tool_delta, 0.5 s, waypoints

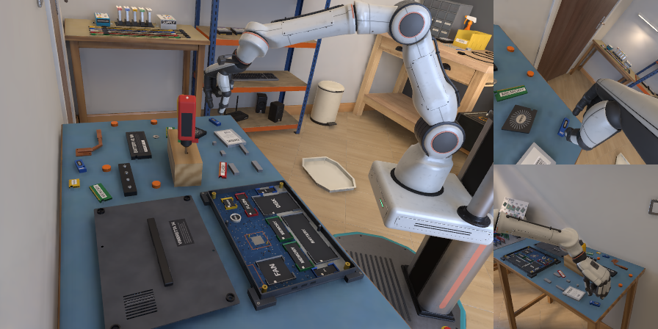R -46 480 1146, 0 100 0, -66 0 75, 19, tips 22 38 177, 22 94 178, 9 62 106, -14 57 94, -31 56 85. Base. Camera 1345, 7 52 85, 99 -13 0

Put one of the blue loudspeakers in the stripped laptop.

R498504508499500500501t500499500i500501500m500500500r500500500l500500500
